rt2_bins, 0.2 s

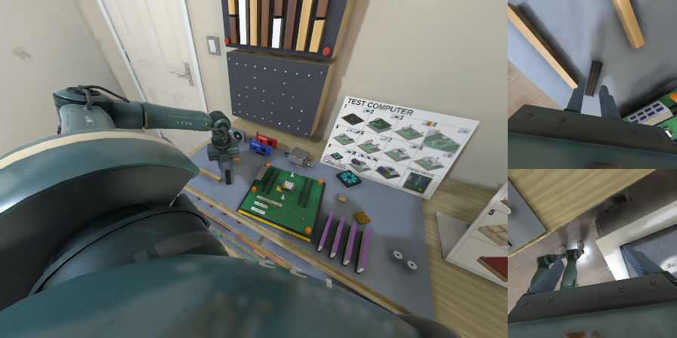R 361 -381 216, 0 0 -100, 0 -100 0, 110. L 345 488 64, 1 0 -100, 84 -55 0, 27. Base. Head 46 44. Camera 86 59 544, 50 51 -70, 72 -69 0

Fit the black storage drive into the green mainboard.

0 128 128 128 128 128 128 0 129 128 123 128 128 128 191 128 128 128 128 128
